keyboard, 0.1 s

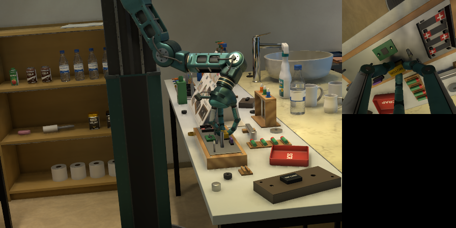R 155 484 1518, 0 100 0, 81 0 59, 22, tips 0 -20 152, 16 9 152, -17 10 152. Base. Camera 1373, -2 26 97, 100 7 0

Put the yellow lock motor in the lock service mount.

> x2 thumb 0 -5 2 index 4 3 2 middle -4 4 2
